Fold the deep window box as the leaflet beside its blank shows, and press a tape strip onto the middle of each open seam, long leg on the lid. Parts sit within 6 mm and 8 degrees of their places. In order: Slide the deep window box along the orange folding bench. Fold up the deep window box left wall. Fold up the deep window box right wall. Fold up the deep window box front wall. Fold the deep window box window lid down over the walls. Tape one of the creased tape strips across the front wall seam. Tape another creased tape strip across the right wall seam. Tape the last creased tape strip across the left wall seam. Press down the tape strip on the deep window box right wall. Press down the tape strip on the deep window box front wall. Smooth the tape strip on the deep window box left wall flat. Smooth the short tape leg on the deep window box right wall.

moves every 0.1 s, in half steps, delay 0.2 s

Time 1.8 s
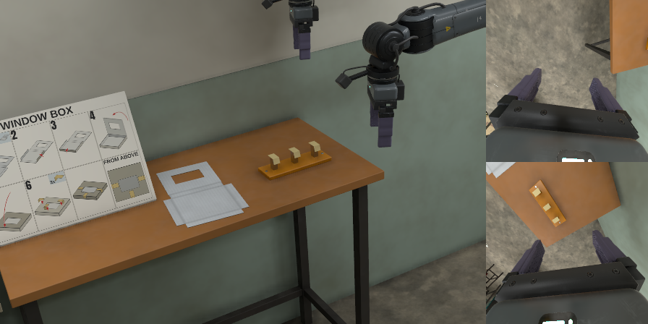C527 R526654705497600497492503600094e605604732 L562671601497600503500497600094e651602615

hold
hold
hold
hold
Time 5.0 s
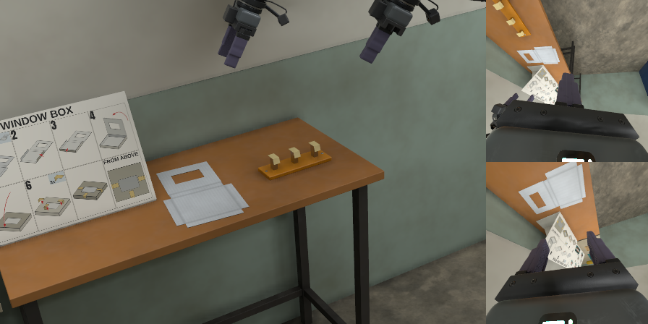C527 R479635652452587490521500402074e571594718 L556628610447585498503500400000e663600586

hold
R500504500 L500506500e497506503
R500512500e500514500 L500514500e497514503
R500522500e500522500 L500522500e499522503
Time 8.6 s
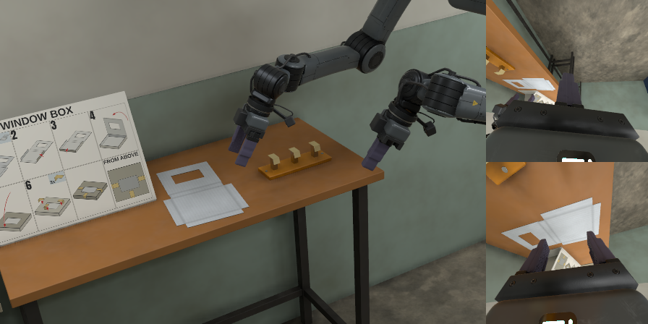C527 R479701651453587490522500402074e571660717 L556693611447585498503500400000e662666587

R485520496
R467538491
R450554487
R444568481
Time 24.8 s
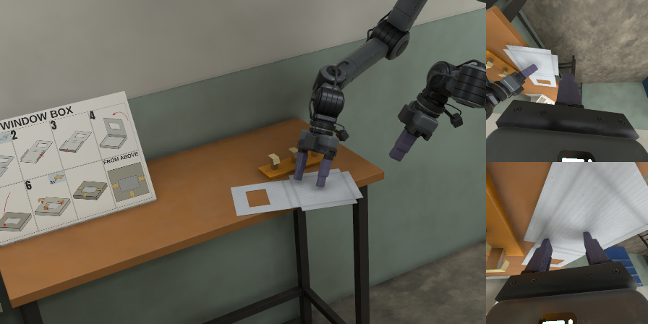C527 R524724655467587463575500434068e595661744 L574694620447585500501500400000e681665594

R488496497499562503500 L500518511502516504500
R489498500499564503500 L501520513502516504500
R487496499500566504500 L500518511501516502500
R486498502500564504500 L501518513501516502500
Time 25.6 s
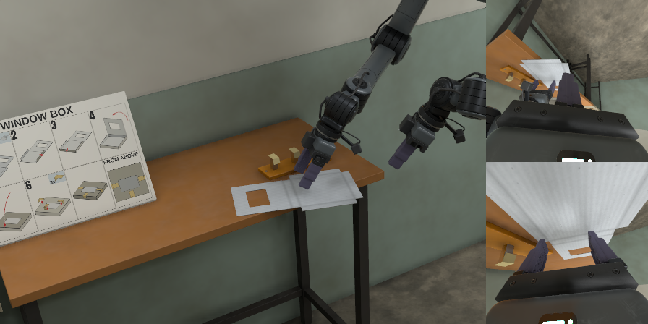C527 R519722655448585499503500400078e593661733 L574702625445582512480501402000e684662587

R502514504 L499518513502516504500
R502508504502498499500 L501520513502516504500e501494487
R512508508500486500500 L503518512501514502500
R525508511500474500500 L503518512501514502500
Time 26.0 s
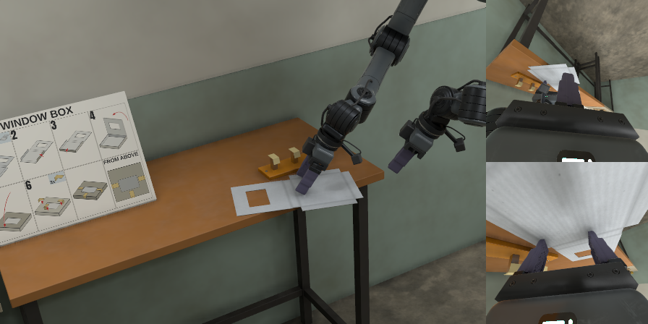C527 R519725655447585505490500401078e591661729 L574706628445581520468501405000e684662585

R537508519500464500500e516504561 L505520515501516502500
R546508519500456500500 L507520515502516504500
R551508521501452502500 L504518514503516503500
R554508522501452502500 L506520513503516501500
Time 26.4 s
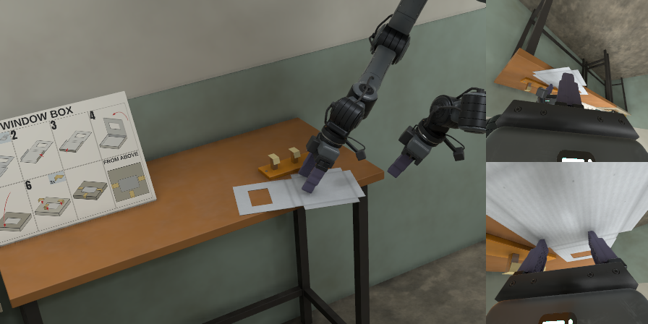C527 R523725656446584496506500400078e593661737 L575710630446580526457501410000e684661583

R555508526500454500500 L503518512501514502500
R560508530500456500500 L504518514501514502500
R560508532500460500500 L504518514501516502500
R560508530500464500500 L503518512502516504500
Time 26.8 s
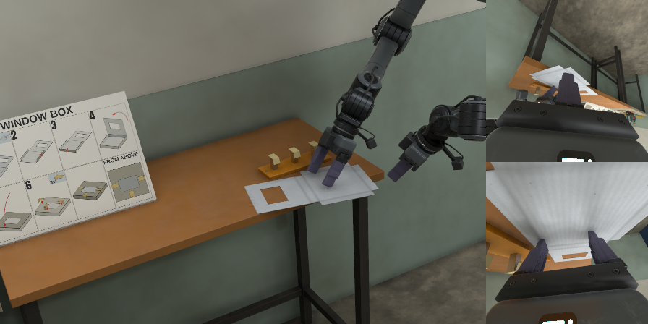C527 R533725661449583478540500408078e599661753 L575714633448579534447501415000e683660583

R560508530500466500500e505472559 L503518512502516504500
R560508530500470500500 L506520513501514502500
R552508529502476499500 L504516514501512502500
R542508521502482499500 L503512507501510502500
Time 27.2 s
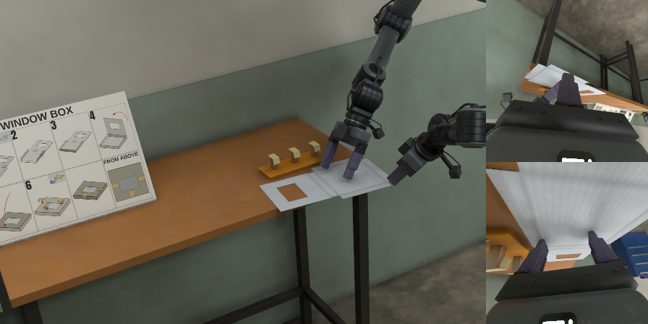C527 R544725667455582464563500422078e601655768 L575718635451577540437500423000e682660583

R527508512 L503506501500506500500
R516508506
R511508504502496499500
R508508503
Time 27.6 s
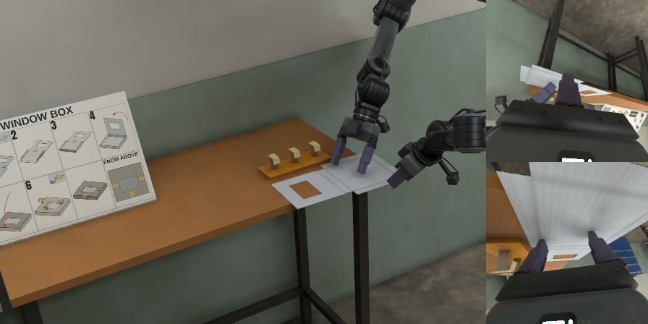C527 R552725671459581458571500430078e602651775 L576721637453577544431500427000e680660583

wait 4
L503502501
hold
hold
L503500501
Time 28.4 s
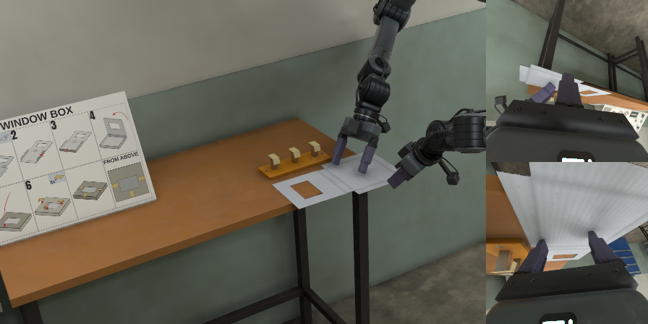C527 R552725671459581458572500431078e602651775 L576721637454577544431500427000e680660583

hold
R511508504 L501506502
R515508509501496497500 L498516505
R517508510 L496528511500502500500
L495538513
R510510507 L492542512500502500500
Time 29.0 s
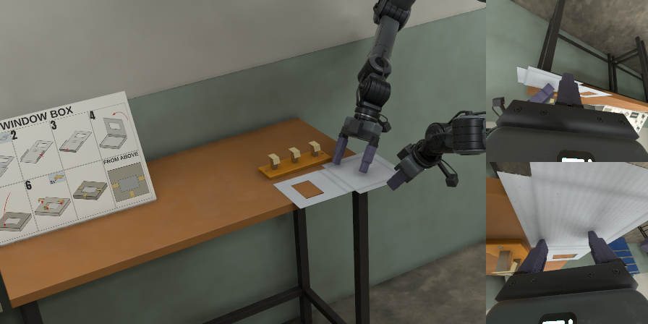C527 R553725672460581457573500431078e602651776 L575724638454577545431500428000e679660585

R509512505 L491540515500502500500
R510514507 L493530518
L493514523
R510514507504498498500 L494498520
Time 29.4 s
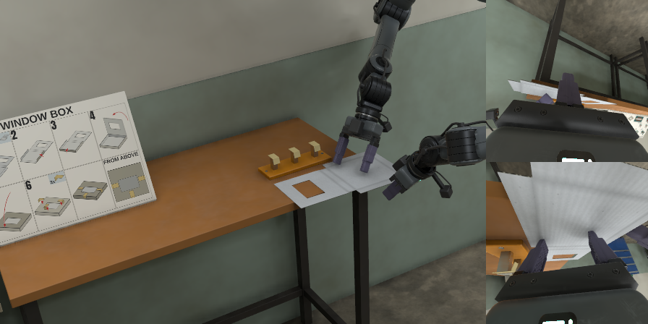C527 R554725672460581457573500431079e602651776 L573732641454577545430500429000e676661588

L495486518
L499480512
L499474512
L495474518
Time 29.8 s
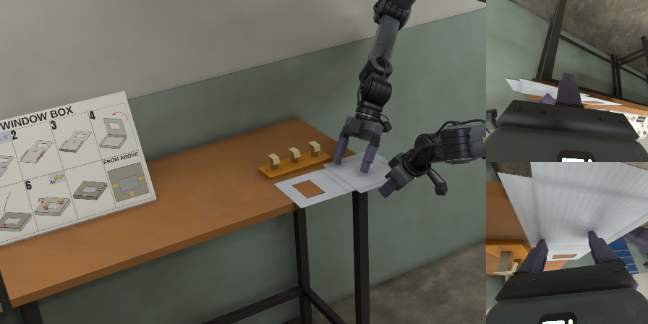C527 R554725672460581457573500431079e602651776 L571731645454577545430500429000e674662590

L493476523
L490478526
L482476534
L481484535
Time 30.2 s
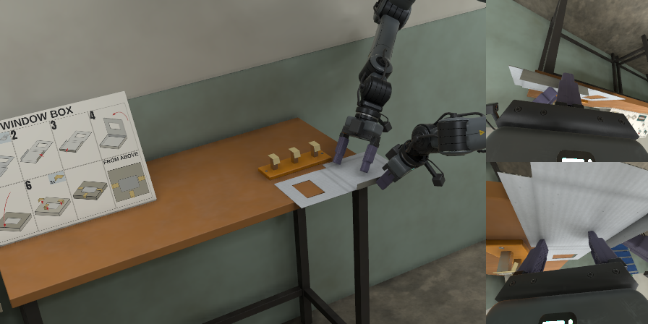C527 R554725672460581457573500432078e602650777 L570726648455577544430500429000e673662591

L483492530
L486500522
L488504516
L491504510
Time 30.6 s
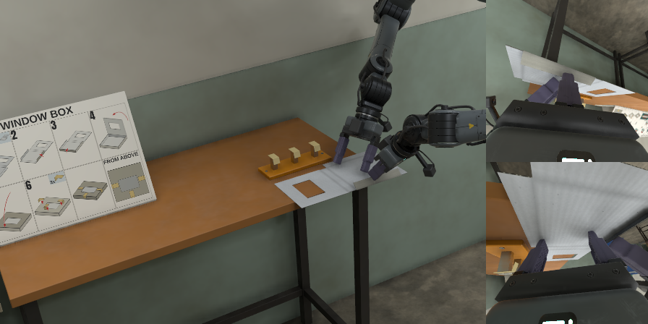C527 R554725672460581457573500432078e602650777 L566723654455577545430500429000e669662594

L498506505
L501506502
hold
hold
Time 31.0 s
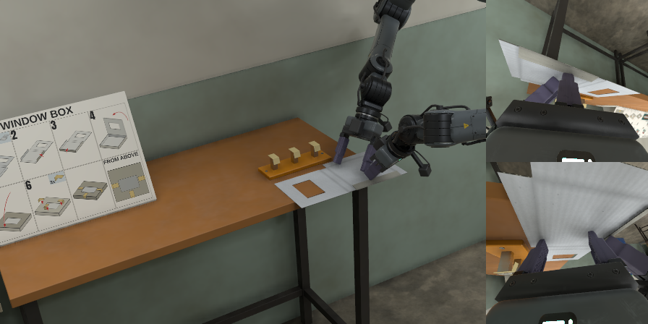C527 R554725672460581457573500432078e602650777 L564724656454577545430500429000e666662596

hold
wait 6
L503496501
L503484501
L504470498
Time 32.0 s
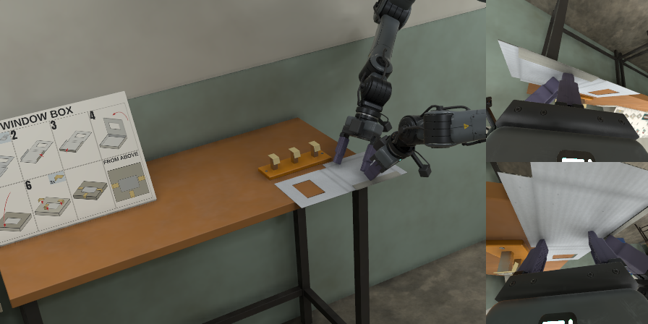C527 R554725672460581457573500432078e602650777 L564724656454577545430500429000e666662596

L506460493
L507466492
L505484496
hold
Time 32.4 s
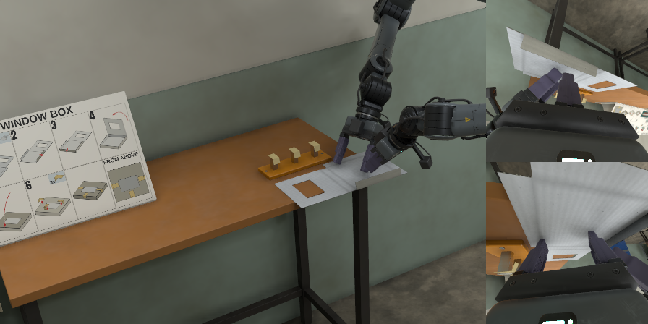C527 R554725672460581457573500432078e602650777 L565717655454577545430500429000e667662595

hold
hold
hold
hold
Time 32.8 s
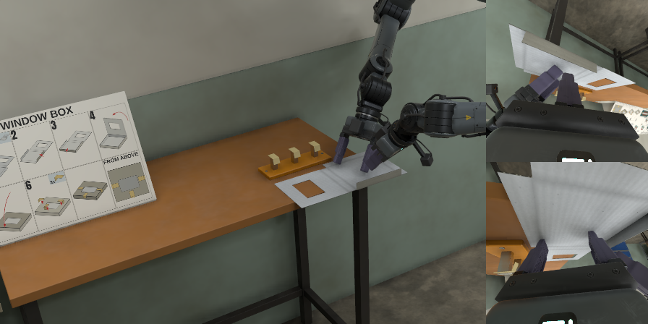C527 R554725672460581457573500432078e602650777 L565716655454577545430500429000e667661594

R512490508503498497460 L503502501500500500540
R520470515501496497460 L501502502500500500540
R517462532498484501460 L489500516500498500540
R517474552497470503500 L475498528499496498540
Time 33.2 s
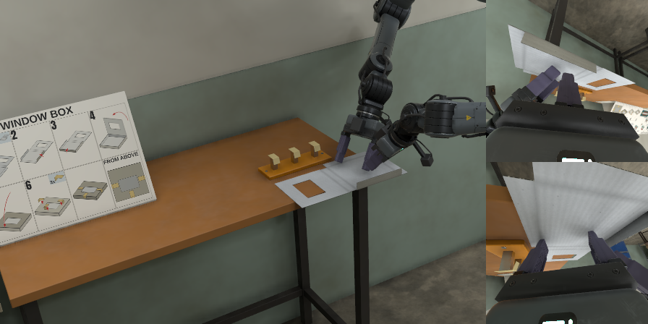C527 R555723673461582458573500432078e602650777 L565716655454577545430500429000e667661594

R516488565496460502500 L464500542499494498540
R518498571494456501460 L458500549497494499540
R518502571494456501460 L459502551497492497527
R499500503500500500461 L499500503500500500500
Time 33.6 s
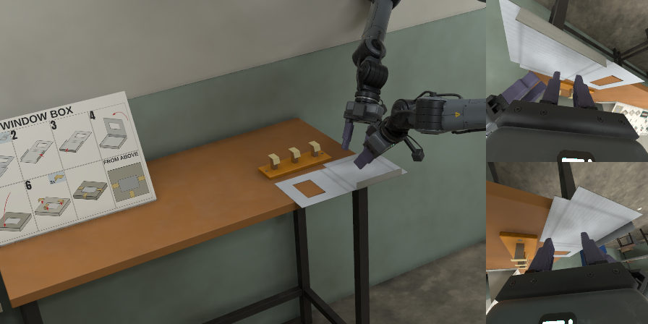C527 R560719685473580446589499455038e599633792 L558716663454578543432500426042e660661601

R498500505
hold
R498500505 L497498508
hold
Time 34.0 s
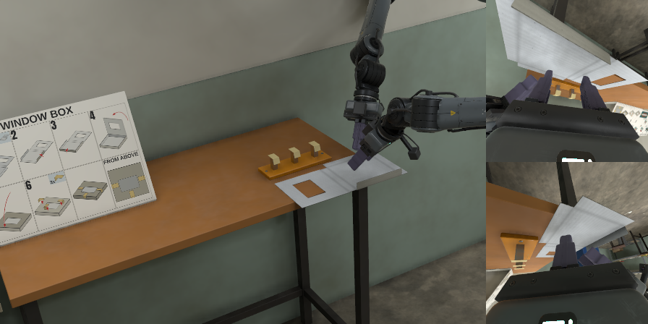C527 R560719685473580446589499454000e599633792 L559716663454578542432500426055e660661601

hold
R501500502e513510501
Re533524501
Re549534496
R501500497e555538491
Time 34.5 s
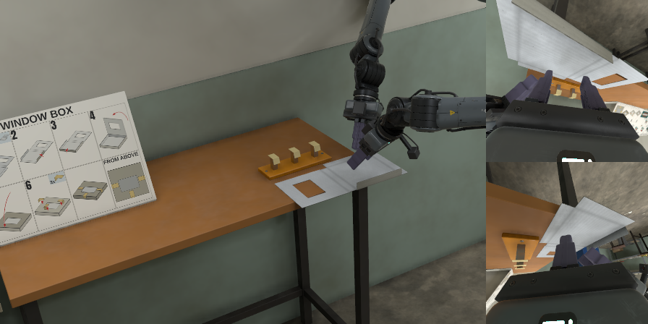C527 R560719686473580446589499454000e600634792 L558716663454578543432500426055e660661601

Re557540485
R498500501e560540482
Re560542478
Re562542472
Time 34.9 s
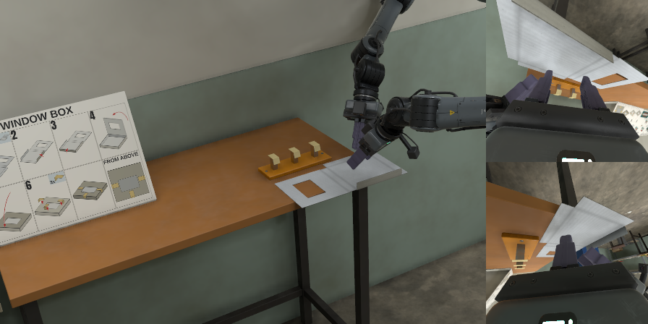C527 R560719686473580445589499455000e611642790 L558716664454578543432500426055e660661601

Re561542466 L500500500
Re548530470
hold
R498500501
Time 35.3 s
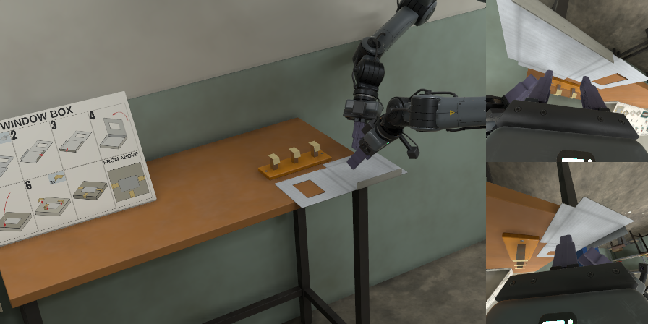C527 R560719686473579445589499455000e625651784 L558716664454578543432500426055e660661601

hold
hold
R501500502500498500500 L499500503
R502502514498490501500 L485502515500498500500
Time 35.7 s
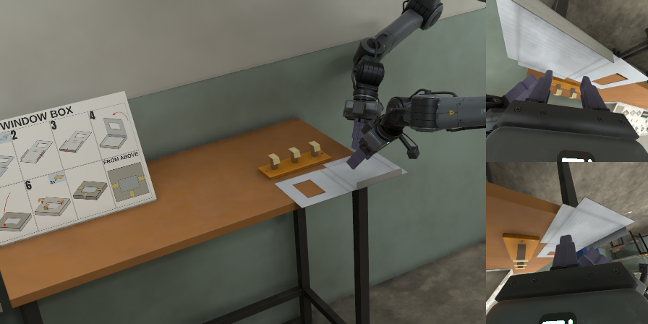C527 R560719686473580446589499455000e627653782 L558716664454578543432500426055e660661601

R502504530498482501500 L471508533499494498500
R503504547498474501500 L466528541499494498500
R505506555496466502500 L469546538497494499500
R507508556495464502500 L485546520
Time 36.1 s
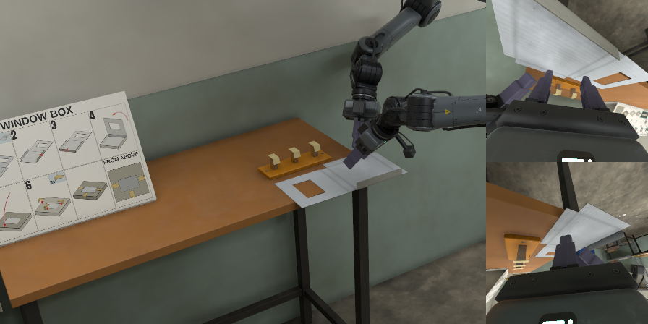C527 R561719689477579443592499461000e625650785 L555717667453578542434500425055e657660605

R507510554496464502500 L500534504
R505514541498472501500 L506520495
R503516527498482501500
R506512513
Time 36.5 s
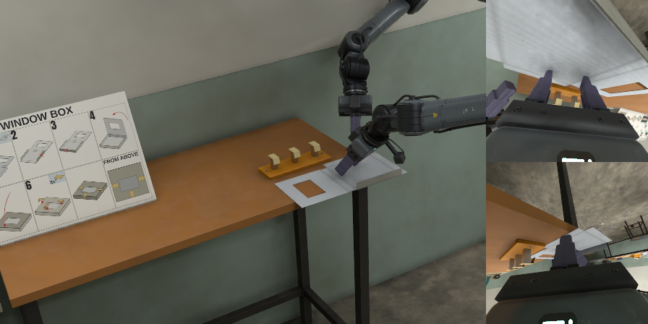C527 R562721701492577437599500487000e619642793 L551725673452578540436500423055e653659611

R503504503500498500500
hold
hold
hold
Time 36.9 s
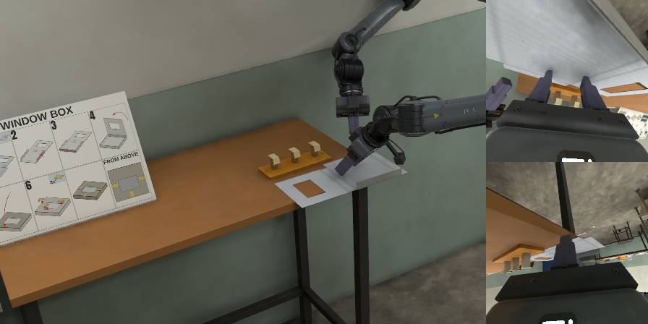C527 R562723705497577436600500495000e617640794 L551725673452578540436500423055e653660610

hold
R502502499
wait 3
R506518493
R508536488
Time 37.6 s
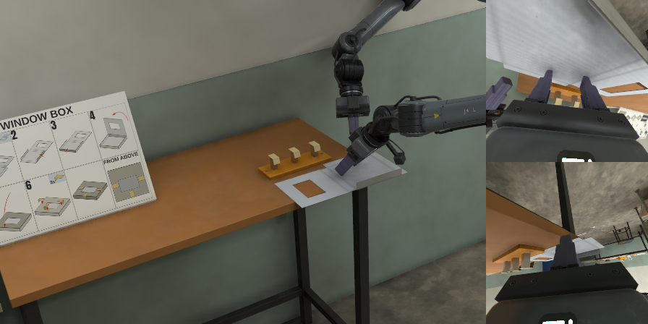C527 R562723705497577436600500495000e617640794 L551725673452578540436500423055e653660610

R509544485
R507540486
R510524483
R513506479
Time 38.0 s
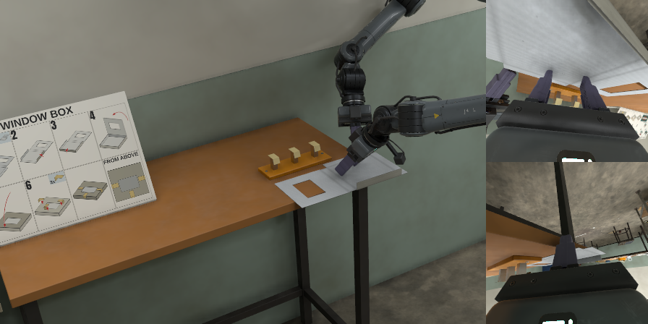C527 R563731703497577436600500495000e617644790 L551725673452578540436500423055e653660610

R510490483
R507482486
R507476490
R508472488
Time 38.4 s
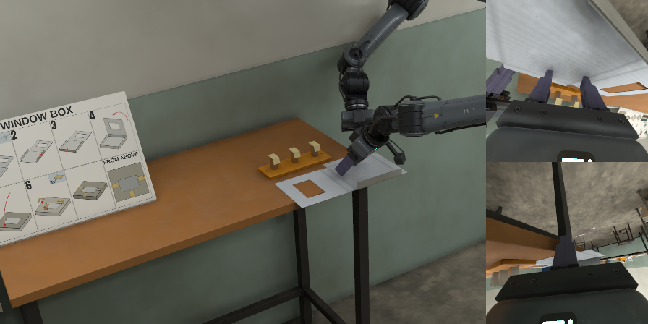C527 R565731699497577436600500495000e618646788 L551725673452578540436500423055e653660610

R510476483
R510478478
R512480468
R511482462
